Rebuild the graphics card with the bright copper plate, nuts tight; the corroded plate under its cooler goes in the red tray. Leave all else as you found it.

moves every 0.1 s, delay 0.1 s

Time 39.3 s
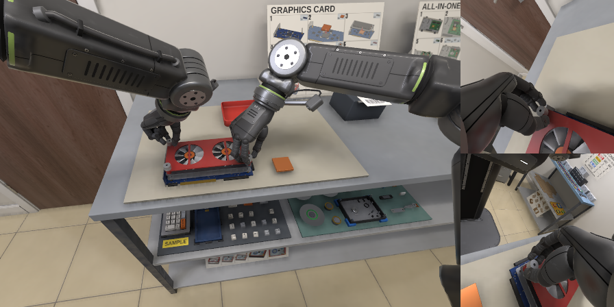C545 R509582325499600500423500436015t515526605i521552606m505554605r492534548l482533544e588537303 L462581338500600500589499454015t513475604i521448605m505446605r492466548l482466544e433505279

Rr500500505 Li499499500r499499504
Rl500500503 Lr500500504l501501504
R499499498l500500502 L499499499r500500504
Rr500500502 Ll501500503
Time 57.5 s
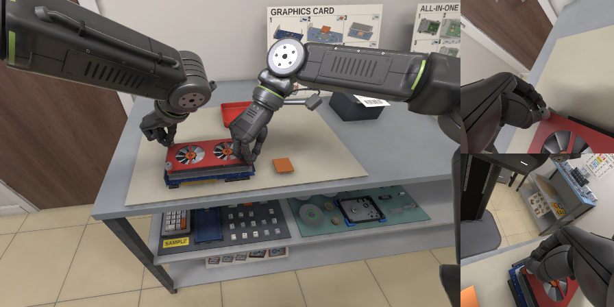C545 R509581325500600500424500435000t524537601i519544606m504544604r491536547l482535542e588536304 L462581338500600501589500454000t506463603i519452604m505455605r492464547l482465542e434504280

Rt492487503i501512501m501511501r500498507l500499504 Lt507512501i501492501m500490500r500501505l501502505
R500502503500501500500t492484504i501512501m500512502r500498505l501498504 Lt507515502i501491502m501489501r500502504l501502506
Rt490482504i500510500l500499503 Lt508513502m500491501r500501503
Rt488489501r500500502 Lt505508500l500500503
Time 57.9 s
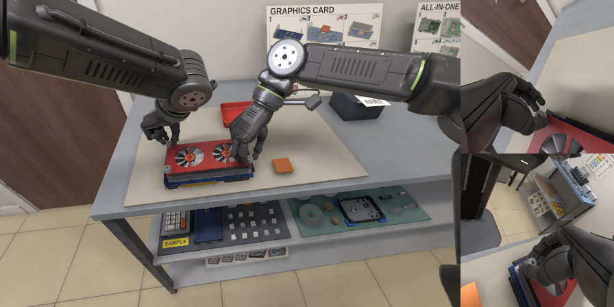C545 R509582325500600500423500436016t519526604i521555606m505554605r491534553l482534546e587536303 L462581338500600501589500454018t512476604i520445605m505446605r492465552l482467548e434504279

Rt495497500i499501499l500500501 Lt501502500r500500502
Rt498501500r500500502l500500501 L500499497500501500500t499499500
R500499499500514500500t501503500l500500501 L500500498500514500500r500500502
R500500500500535500500t501503500m500499500r500500501l501499502e522493484 L499500499499535500500i500502500m500501500r500501502
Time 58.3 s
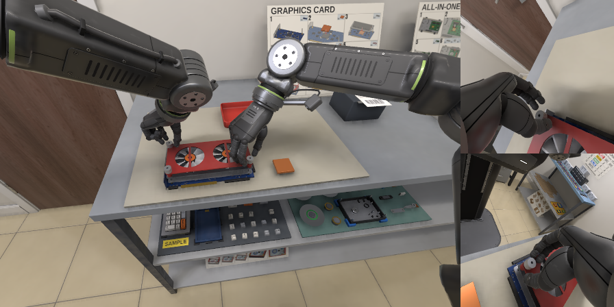C545 R509582325500600500423500437024t512520605i520557605m505557606r492534554l481534548e587536303 L462581338500600501588500453023t513479605i520443606m505444606r492466554l482467550e434503279

R500500499501554500500t501507500i500496500m500494500r500500501l501499502 L499499499500554500500t499494500i500507500m500506500
R500499498501564501500e531478469 L500499498500565499500e434517486
R499498497500554502500t500506500i500496500m500494500 L500498497501555499500t500499500i500507500m500506500e436526491
R498498498500534502500t500505499i500495500m500499499 L498499499501535500500t500500499i499507499m500506499
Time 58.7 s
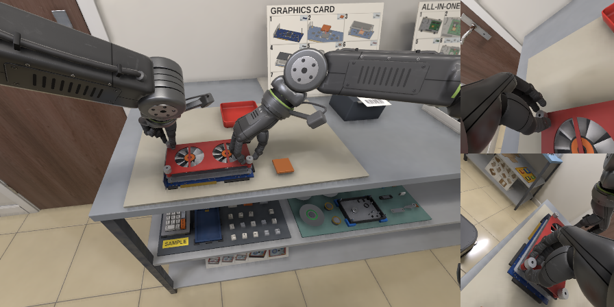C545 R509582325502600500401502488014t513526605i520554605m505553606r492534556l482533550e595532297 L462582338500600499550499413015t513477605i520449606m505449606r492467555l482467550e422504275

Rt500501500 L498499500501516500500i500507499m500506499
Ri500495500 Li500507500m500505500
Ri500495500 Li500504500m500504500
Rt501503499i500498500 Lt500496500i499500500m500499500
